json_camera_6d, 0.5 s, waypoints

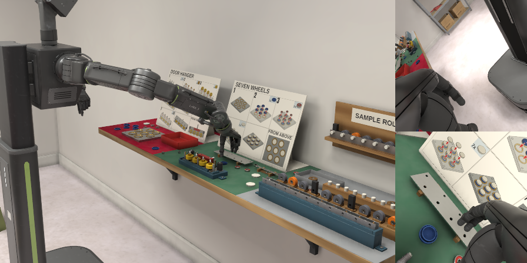R 119 80 1893, -2 96 27, 64 -19 74, 64, tips 12 1 105, 20 78 106, 5 78 105, -8 33 55, -18 32 50. L -590 -95 2447, -1 96 27, -47 -24 85, 18, tips 13 -18 104, 13 -61 106, 6 -37 62, -8 -34 55, -18 -33 50. Base. Camera 640, 1 -96 -27
{"right": {"position": [0.119, 0.080, 1.893], "rotation": [-0.764, -0.190, 0.617, 0.645, -0.192, 0.740], "gripper": 0.064, "thumb": [0.012, 0.001, 0.105], "index": [0.020, 0.078, 0.106], "middle": [0.005, 0.078, 0.105], "ring": [-0.008, 0.033, 0.055], "little": [-0.018, 0.032, 0.050]}, "left": {"position": [-0.590, -0.095, 2.447], "rotation": [-0.884, 0.117, -0.453, -0.468, -0.239, 0.851], "gripper": 0.018, "thumb": [0.013, -0.018, 0.104], "index": [0.013, -0.061, 0.106], "middle": [0.006, -0.037, 0.062], "ring": [-0.008, -0.034, 0.055], "little": [-0.018, -0.033, 0.050]}, "base": [0.000, 0.000, 0.000]}

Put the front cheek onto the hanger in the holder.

{"right": {"position": [0.148, 0.089, 1.983], "rotation": [-0.590, -0.221, 0.777, 0.808, -0.152, 0.570], "gripper": 0.064, "thumb": [0.012, 0.001, 0.105], "index": [0.020, 0.078, 0.106], "middle": [0.005, 0.078, 0.105], "ring": [-0.008, 0.034, 0.055], "little": [-0.018, 0.032, 0.050]}, "left": {"position": [-0.590, -0.095, 2.447], "rotation": [-0.883, 0.118, -0.453, -0.468, -0.241, 0.850], "gripper": 0.018, "thumb": [0.013, -0.018, 0.105], "index": [0.012, -0.060, 0.105], "middle": [0.006, -0.037, 0.062], "ring": [-0.008, -0.034, 0.054], "little": [-0.017, -0.033, 0.050]}, "base": [0.000, 0.000, 0.000]}
